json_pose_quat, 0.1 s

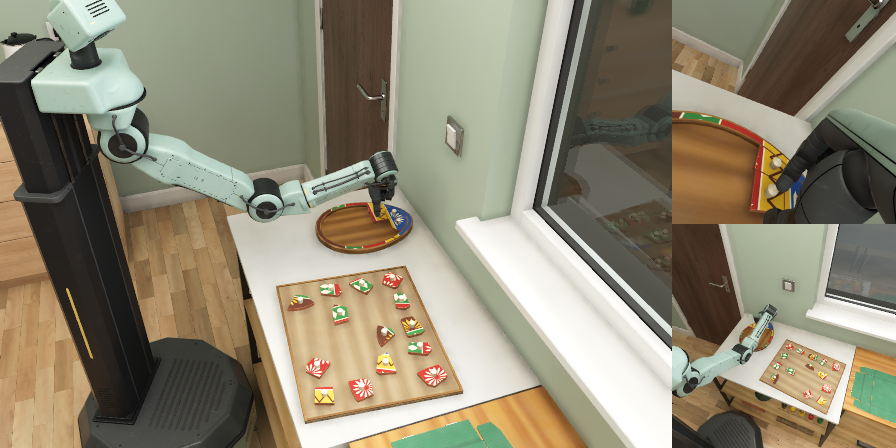R 691 331 825, 0 0 -100, 2 100 0, 8, tips 19 36 148, 21 77 150, 8 51 87, -13 48 79. Base. Camera 762 -1345 2025, -10 79 -60, 99 11 -2
{"arm": {"position": [0.691, 0.331, 0.825], "rotation": [0.000, 0.009, 1.000, 0.001], "gripper": 0.008, "thumb": [0.019, 0.036, 0.148], "index": [0.021, 0.077, 0.150], "middle": [0.008, 0.051, 0.087], "ring": [-0.013, 0.048, 0.079]}, "base": [0.000, 0.000, 0.000]}

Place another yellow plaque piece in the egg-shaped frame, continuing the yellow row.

{"arm": {"position": [0.684, 0.287, 0.829], "rotation": [0.000, 0.087, 0.996, 0.001], "gripper": 0.009, "index": [0.020, 0.076, 0.150], "middle": [0.008, 0.051, 0.089]}}
